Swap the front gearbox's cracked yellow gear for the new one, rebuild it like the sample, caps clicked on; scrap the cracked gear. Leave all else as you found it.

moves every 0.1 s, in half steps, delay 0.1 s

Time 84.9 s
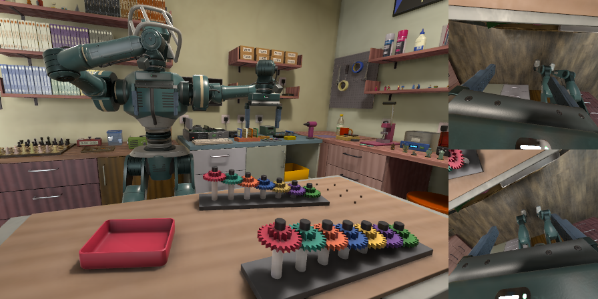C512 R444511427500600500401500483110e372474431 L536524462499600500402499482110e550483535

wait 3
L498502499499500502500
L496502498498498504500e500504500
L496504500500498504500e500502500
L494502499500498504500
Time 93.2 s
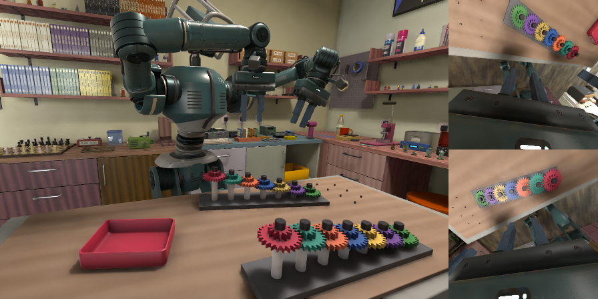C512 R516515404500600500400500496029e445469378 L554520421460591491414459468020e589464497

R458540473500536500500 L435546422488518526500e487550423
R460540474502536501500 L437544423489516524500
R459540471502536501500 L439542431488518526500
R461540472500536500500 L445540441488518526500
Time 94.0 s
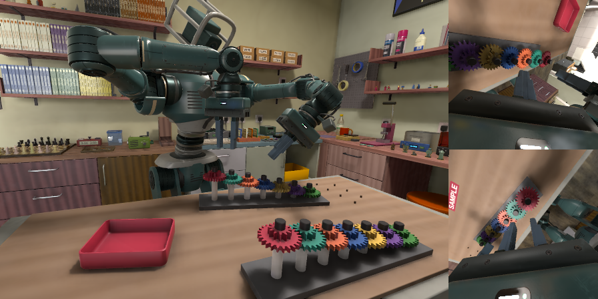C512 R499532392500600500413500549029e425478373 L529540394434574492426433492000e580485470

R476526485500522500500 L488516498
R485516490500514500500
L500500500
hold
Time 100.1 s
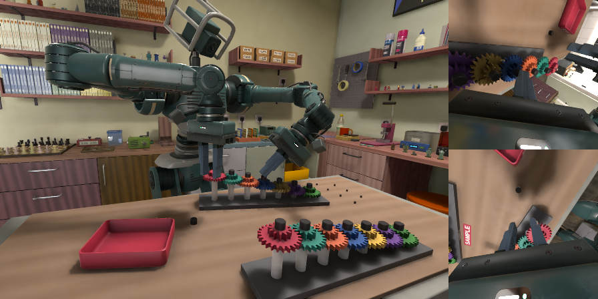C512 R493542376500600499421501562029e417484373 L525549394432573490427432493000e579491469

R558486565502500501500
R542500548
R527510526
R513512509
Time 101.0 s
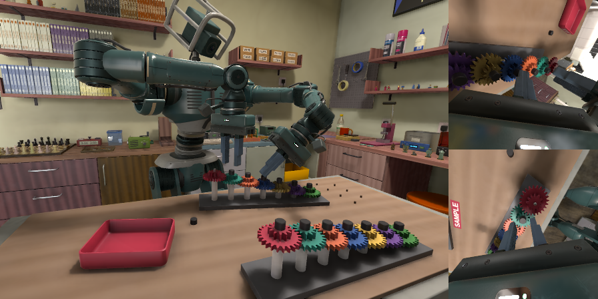C512 R504540390500600500421500562029e432482373 L525549394432573490427432493000e579491469

R502526496
R502530496
R505528496
R504518497
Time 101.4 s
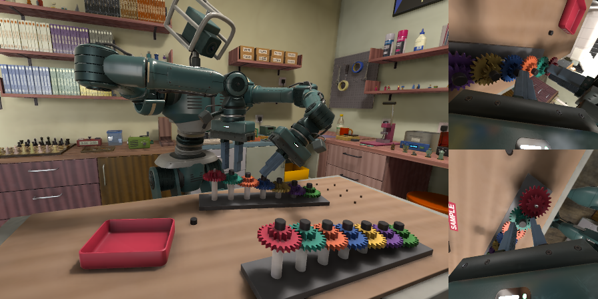C512 R504545390500600500421500562029e432484373 L525549394432573491427432493000e579491469

R502508496
hold
R500502496500500500471
hold
hold
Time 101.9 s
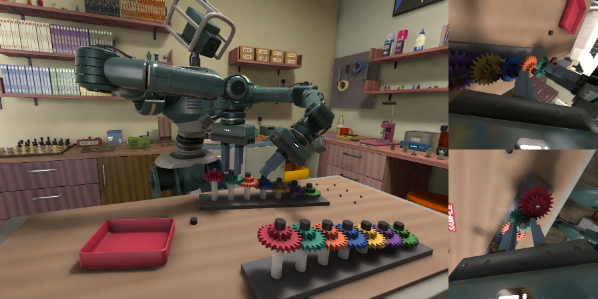C512 R505546390500600500421500562029e432485373 L525549393432573490427432493000e579491469

hold
hold
hold
hold
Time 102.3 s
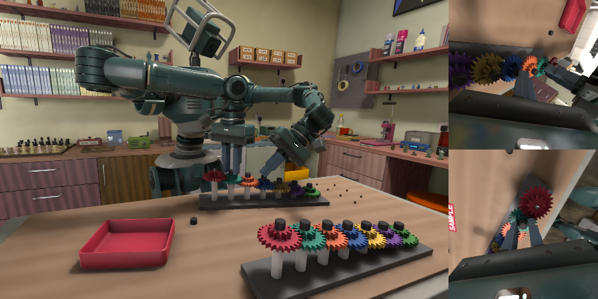C512 R505546390500600500421500562017e432485373 L525549393432573490427432493000e579491469

hold
R502502496
R502492496
R502482496
R502472496
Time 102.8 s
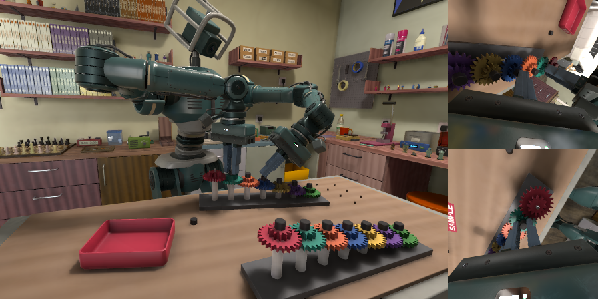C512 R505546390500600500421500562015e432485373 L525549393432573491427432492000e579491470

R498472495
R490474476
R478482456
R464504435e453498499
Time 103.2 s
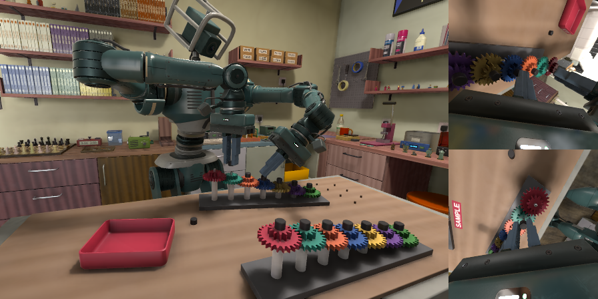C512 R504539388500600499421501562015e430482373 L525549393432573490427432493000e579491469

R456528422
R458556423
R466578436
R478590456
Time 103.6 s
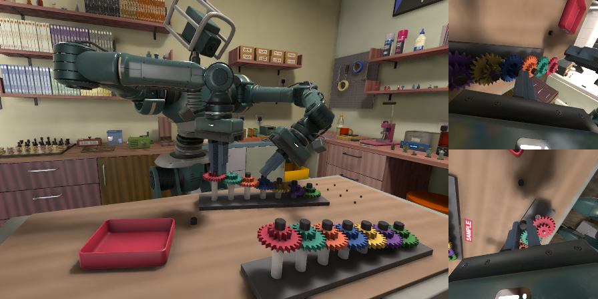C512 R495544373500600500421500562015e420484373 L525549393432573490427432492000e579491469

R487588473
R494570486
R499544493
R502522496
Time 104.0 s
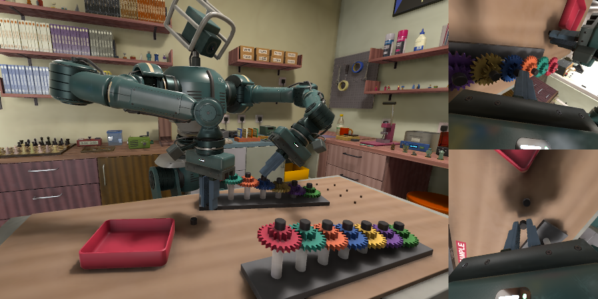C512 R491562367500600500421500562015e418492373 L525549393432573491427432492000e579491469

R502508496
hold
hold
R501508498
R501516498
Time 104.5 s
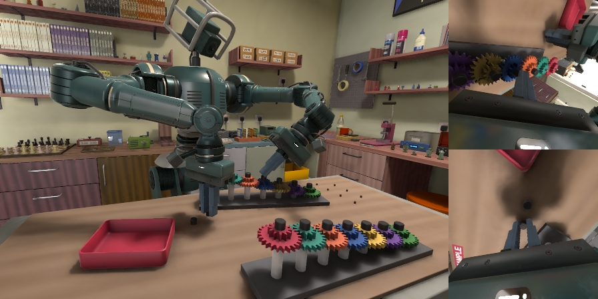C512 R491564367500600500421500562015e418493373 L525549393432573490427432492000e579491469

R502518496
R502516496500500500514
hold
hold
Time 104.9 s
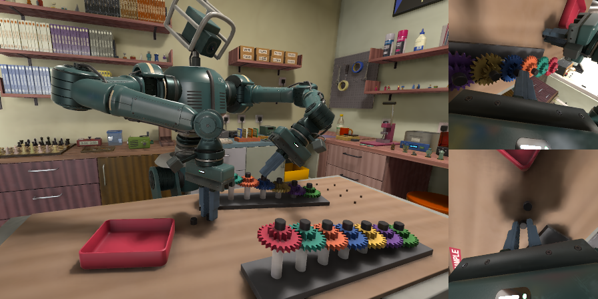C512 R491567367500600500421500562021e419494373 L525549393432573490427432492000e579491469

hold
L502532501
R502488496 L502522501
R501470498 L502506501
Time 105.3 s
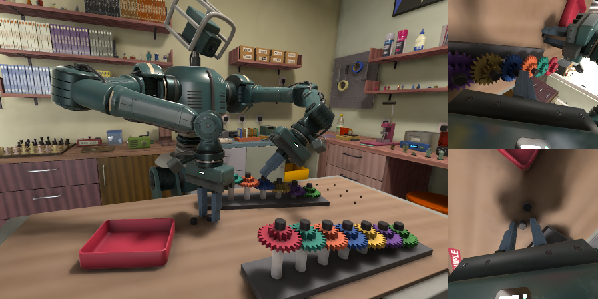C512 R491567367500600499421500562029e419495373 L525549393432573491427432492000e579491469

R505440503e496468498 L504488502e502482501
R512418511e503460499 L512474502e503474504
R527410526e519460499 L540476506
R543418542e535464498 L568496509
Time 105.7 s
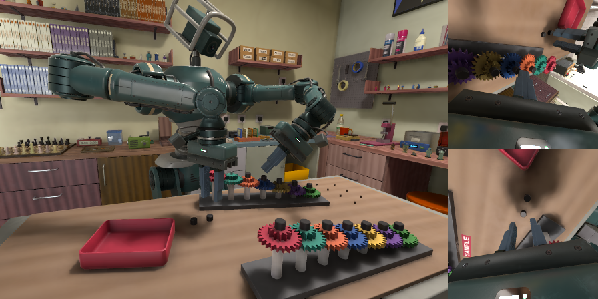C512 R493552368500600499422501562029e418489373 L527545394434574492426433492000e579488470

R559442555e557472499 L583512511
R570466565e574480501 L581518510
R571490570 L561520508
R567504566 L537516504
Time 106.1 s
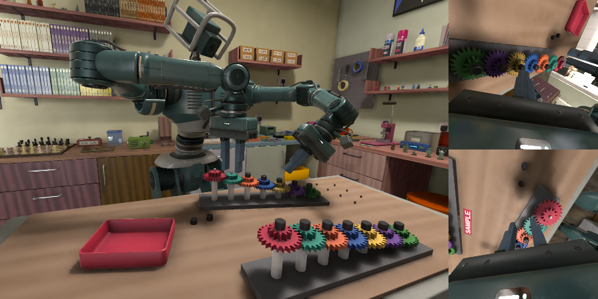C512 R506541381500600499421500562029e430482373 L544548396434574491426433492000e582490474

R549510549 L517510502
R530508530 L504504500500500500500
R513506514
hold
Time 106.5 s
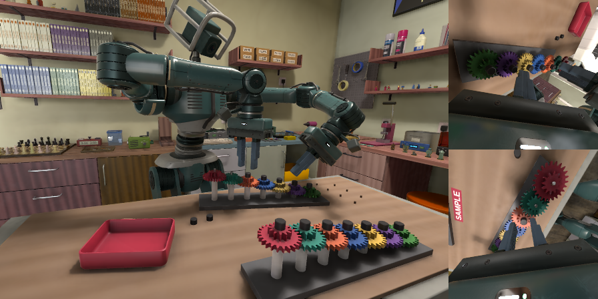C512 R516543391500600500421500562029e442483374 L548549396434574491426433492000e583491474

hold
hold
R500500500
hold
R499500502
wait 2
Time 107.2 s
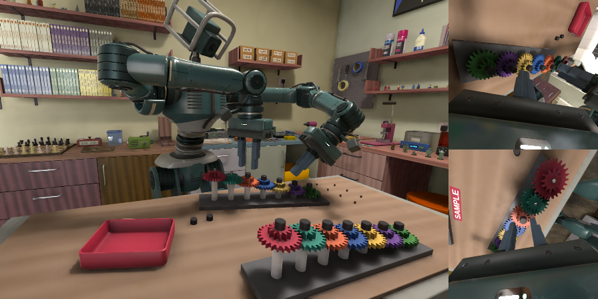C512 R516543391500600500421500562029e443483374 L548549396434574491426433492000e583491474

R500500500
hold
L500502500
R500512500 L500512500
R500524500 L501522498
R502528501502500501500 L501528498
R502526501 L501530498
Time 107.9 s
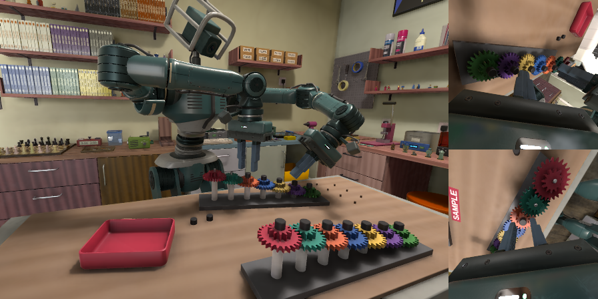C512 R516545391500600500421500562029e443484374 L548552396434574491426433492000e582493474

R500516500 L503530499
L503536499
L502536501
R502504496500500500471 L502536501
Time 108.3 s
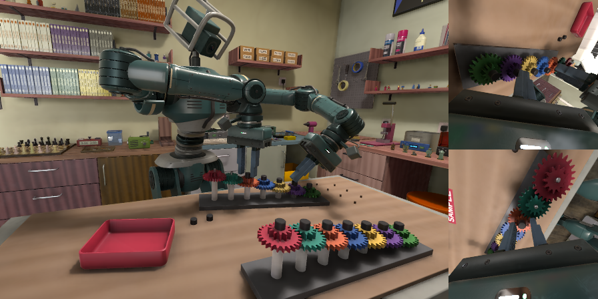C512 R516548392500600500421500562029e443486374 L548554396433573491427432493000e582495474

hold
hold
hold
hold
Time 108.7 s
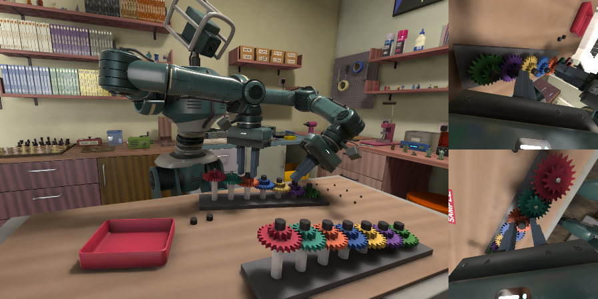C512 R515549392500600500421500562023e443486374 L548554396432573491427432493000e582495474

hold
hold
hold
R498500499
R498492499
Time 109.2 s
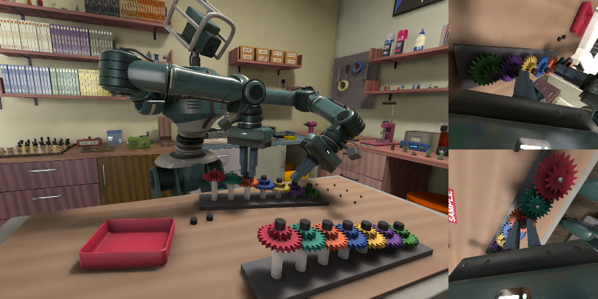C512 R516549391501600499422501562015e443486374 L548554396432573491428431493000e582495474

R498480499
R501474498
R501474494
R504482480
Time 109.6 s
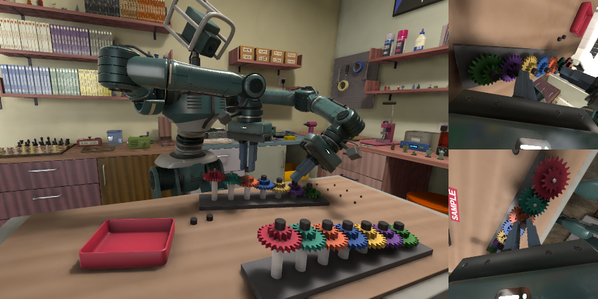C512 R516544391500600500421500562015e443484374 L548554396432573491427432493000e582495474

R505494462
R504518438
R504540420
R506554412
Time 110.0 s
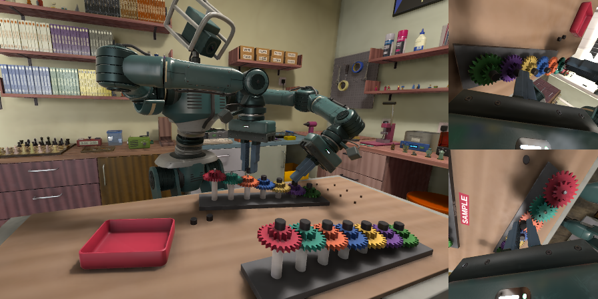C512 R516545382500600500421500562015e442484374 L548554396432573490427432493000e582495474

R508560418
R506566430
R505568444498500499500
R504556463
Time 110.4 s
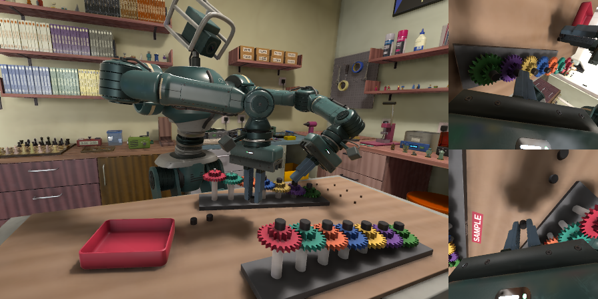C512 R516558366500600500422499562015e443491374 L548554396432573491427432493000e582495474

R503536481
R504518493
hold
hold
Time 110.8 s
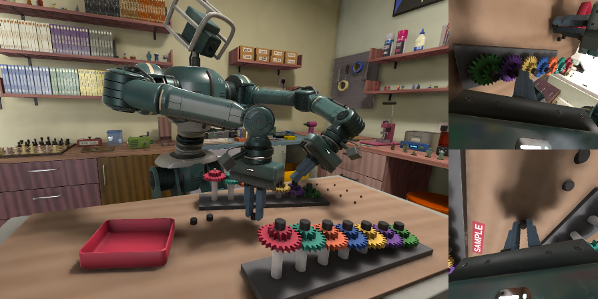C512 R517564363500600500421500562015e444495375 L548554396432573491428432493000e582495474

hold
hold
R502504496
R503506495
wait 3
R502510496
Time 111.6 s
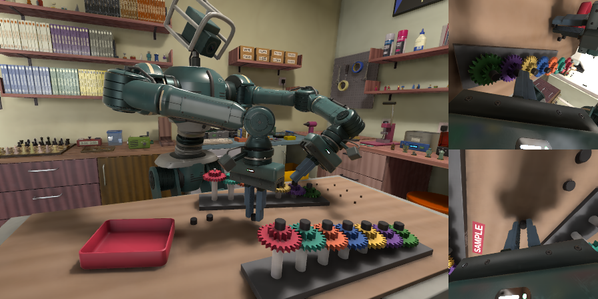C512 R517564363500600500422500562015e445495375 L548554396432573491427432493000e582495474

R502516496
R502520496
R504516497500500500514
R502512496
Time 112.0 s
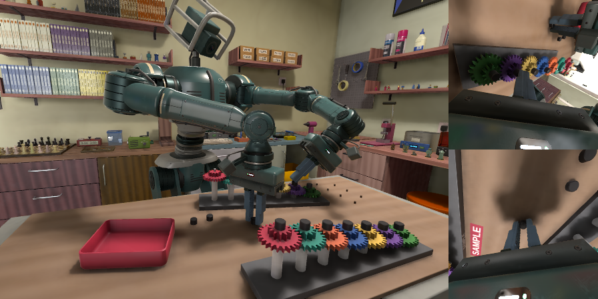C512 R517567363500600500422500562015e445496375 L548554396432573491427432493000e582495474

hold
R502504496
R502502496
R502492496e498486499
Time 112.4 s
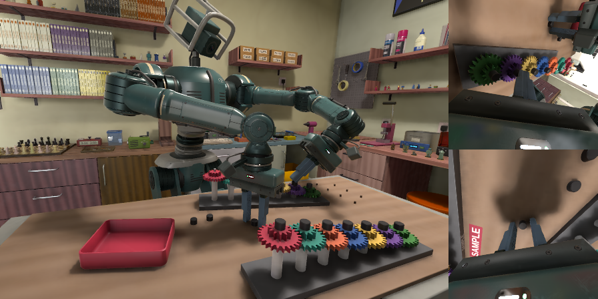C512 R517567362500600500422500562029e445497375 L548554396432573491427432493000e582495474

R503478499
R509460516
R515448535
R522440553
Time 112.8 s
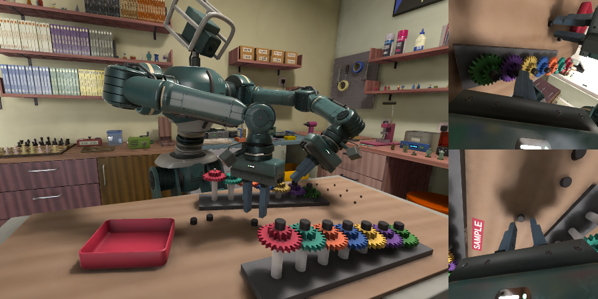C512 R518559366500600499422501562029e445492375 L548554396432573491427432493000e582495474

R525442563502500501500
R527446569
R527450572
R527462572
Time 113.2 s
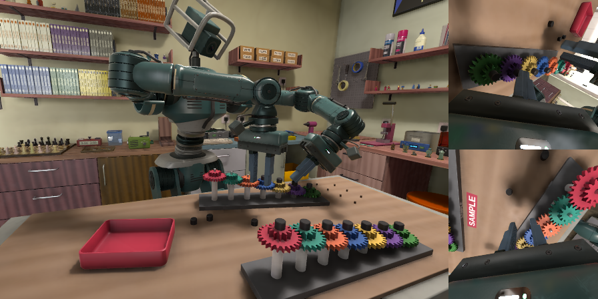C512 R523547380500600500422501562029e448487375 L548554396432573491427432493000e582495474

R525478563
R518500542
R510516519
R504516505
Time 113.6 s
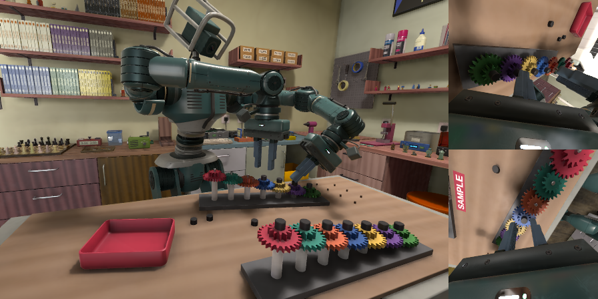C512 R527544392500600500422501562029e453484377 L548554396432573490428431493000e582495474

hold
hold
R502516496
R503528495
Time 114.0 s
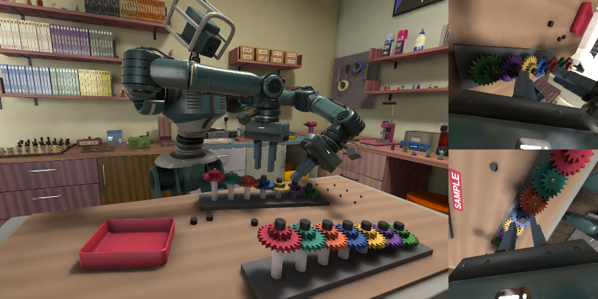C512 R527545392500600500422501562029e454485378 L548554396432573491427432493000e582495474

R503532495
R504528497
R504518497
R502510496
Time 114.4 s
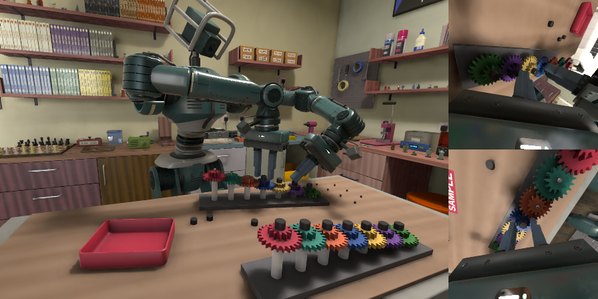C512 R527551392500600500422500562029e455488378 L548554396432573491427432493000e582495474

hold
R502502496502500501471
R502502496
hold
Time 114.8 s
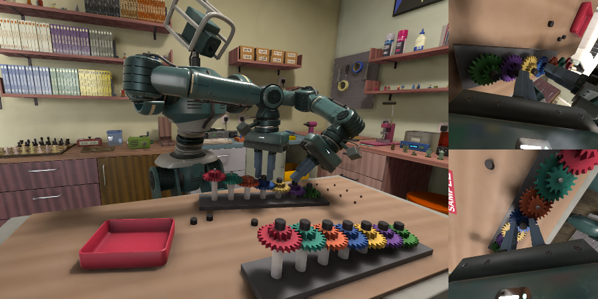C512 R527551392500600500422500562020e454488378 L548554396432573491427432493000e582495474

hold
R502502496
R502492496
R502482496
R502472496
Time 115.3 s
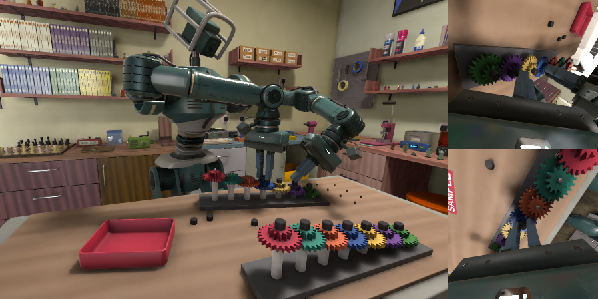C512 R527550392500600500422500562015e454488378 L548554396432573491428431493000e582495474

R502474492
R502492471
R500516445
R500542425500500500500
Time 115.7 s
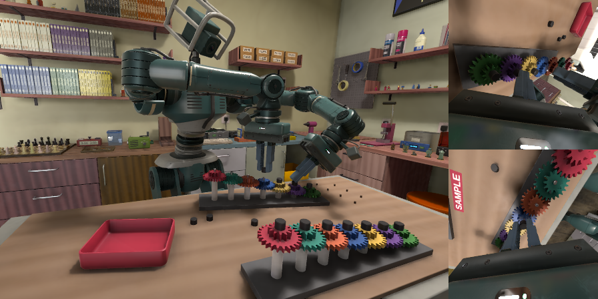C512 R527545390500600500422500562015e454485377 L548554396432573490427432493000e582495474

R498560415
R498568415
R498568424
R499556447
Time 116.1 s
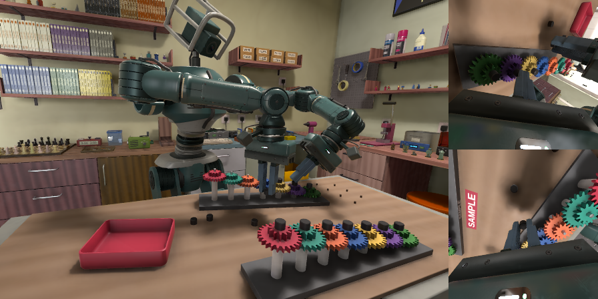C512 R526556374500600501422500562015e452491377 L548554396432573491427432493000e582495474

R500540470
R502520488
R503508495
hold
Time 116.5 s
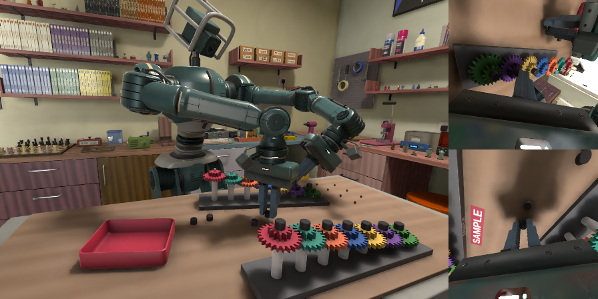C512 R525565366500600500421500562015e453496377 L548554396432573491427432493000e582495474

hold
R503510499
R503516499
R502518496
R502516496500500500514
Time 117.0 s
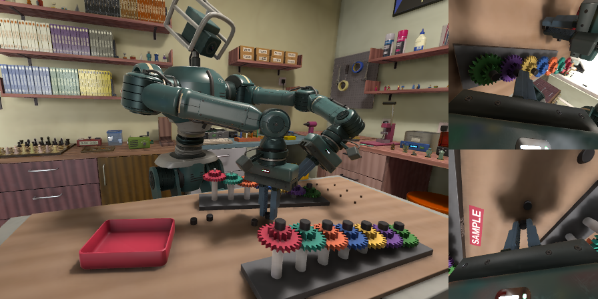C512 R526566367500600500421500562015e453497377 L548554396432573491427432493000e582495474

hold
hold
R502504496
R502502496 L502532501
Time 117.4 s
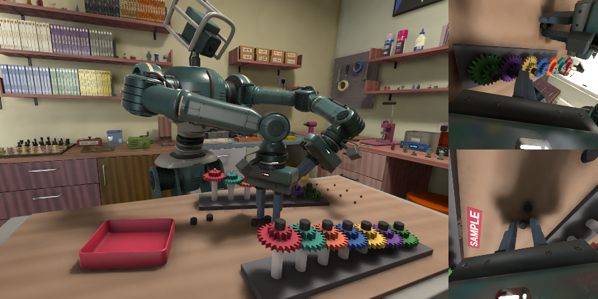C512 R526567366500600500421500562029e453497378 L548554396432573491427432493000e582495474

R502488496 L502522501
R504470500 L502508501e500492496
R511444517 L504490500e502480501
R519424537e509454500 L511474501
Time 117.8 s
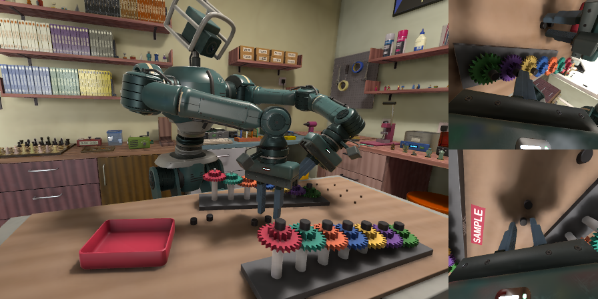C512 R526561368500600500422500562029e453494377 L548553396433574492427432492000e582493474

R529426561 L534476505
R536442581 L553492508
R541462588 L551510507
R540478585 L532516504
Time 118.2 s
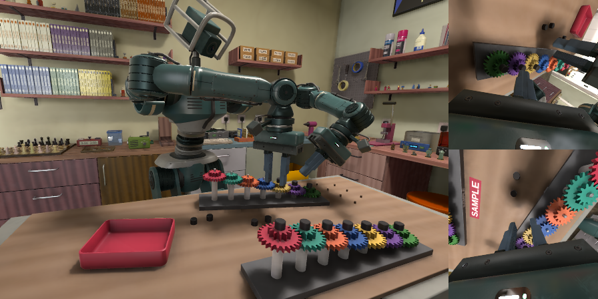C512 R533548381500600500421500562029e457487379 L556550397434574491426433492000e583492475

R528494565 L515512501
R517508536
R509512516
hold
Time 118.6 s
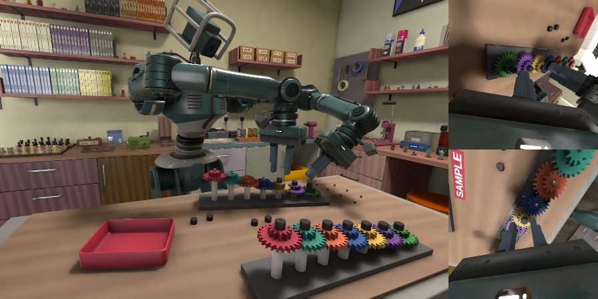C512 R539547393500600500422500562029e464486382 L559552397434574491426433492000e583494474

hold
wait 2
R499500502
R496498503
hold
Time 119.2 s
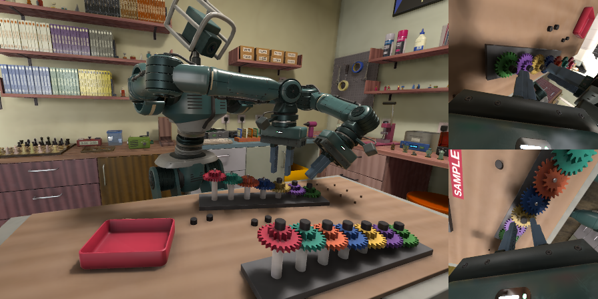C512 R538547394500600500422500562029e465486382 L559552397434574491426433492000e583494474

R500500500
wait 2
R500512500 L500512500
R500524500 L501522498
R500530500 L501528498
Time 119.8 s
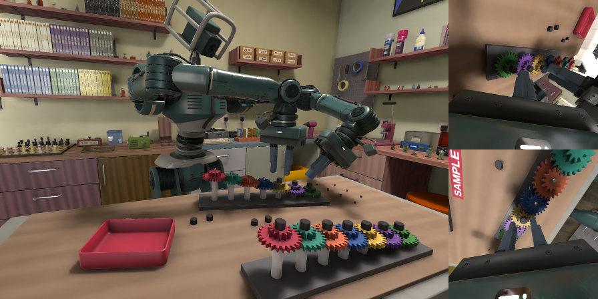C512 R538549394500600500422500562029e465487382 L559553397434574491426433492000e582495474

R500526500 L503530499
R499516502 L502530501
L502536501
R504504497 L502538501
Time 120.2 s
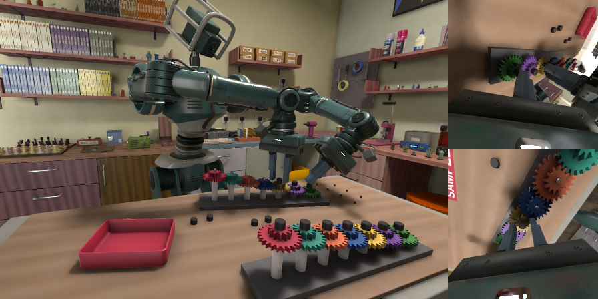C512 R538553394500600500421500562029e465489382 L559556397433574491427432492000e582497473

R502504496502500501471
hold
R503502495
hold
